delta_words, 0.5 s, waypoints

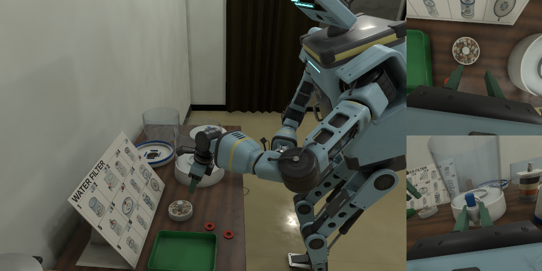R 112 679 1091, -100 0 9, 9 0 100, 22. L -52 642 850, -28 96 9, 29 -1 96, 50. Base. Camera 761, -1 46 89, 100 3 0

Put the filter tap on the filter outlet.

R left 6 away 1 tipnear 11 tipleft 1 close 22 L right 0 B500500500
